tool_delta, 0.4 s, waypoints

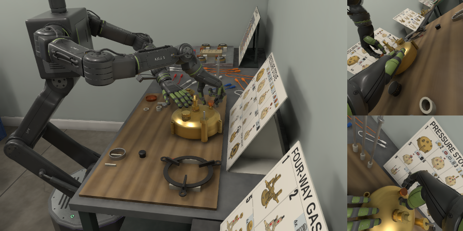R 114 486 1033, -1 100 -1, 99 1 12, 31, tips 15 24 124, 23 70 125, 6 70 125, -10 40 62, -22 39 56. L -28 571 1127, 18 92 -34, -42 38 82, 30, tips 55 -104 74, 26 -144 96, 4 -154 101, -18 -145 97, -40 -123 85. Base. Camera 601, -3 46 89, 100 5 0

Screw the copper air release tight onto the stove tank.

R499502500499501428500t500500500i500500500m500500500r500500503l500500503 L500511513491501499485t500500500i500500500m501528522r501502503l500500500 B500500499
